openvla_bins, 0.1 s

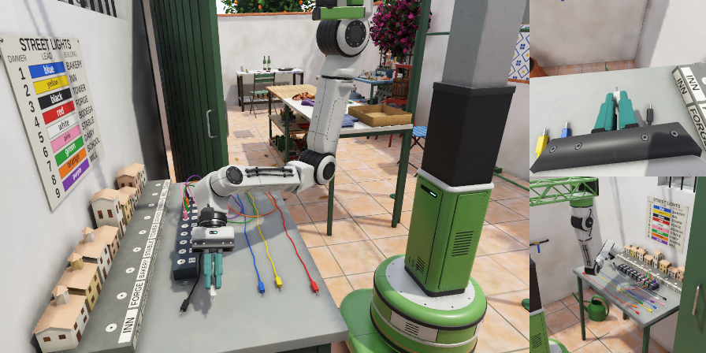R -114 235 724, 8 90 -43, -98 -2 -21, 11. Base. Camera 562, -3 -92 -38

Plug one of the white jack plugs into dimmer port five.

120 112 131 143 122 142 0 128 128 128
